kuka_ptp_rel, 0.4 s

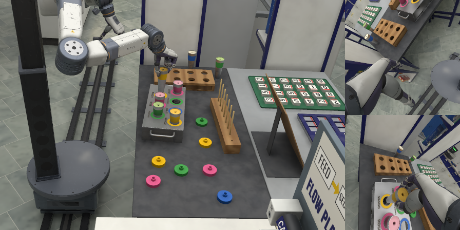R joints -21 62 8 123 67 -56 -12, 406 -336 182, 0 0 -100, 82 57 0, 34, tips 15 22 125, 24 71 125, 6 71 125, -10 43 55, -22 42 51. L joints 14 36 -61 139 18 -94 37, 267 82 130, -23 18 -96, -78 55 29, 96, tips 15 12 123, 21 -106 124, 4 -106 125, -13 -107 122, -28 -104 102. Torso joints 850. Base. Camera -42 -1690 953, 29 77 -57, 95 -30 7

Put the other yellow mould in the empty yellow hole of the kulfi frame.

R: PTP_REL {A1 -1.64, A2 -2.75, A3 -1.90, A4 -2.63, A5 -1.68, A6 3.95, A7 -3.73}
R: GRIP(18.9)
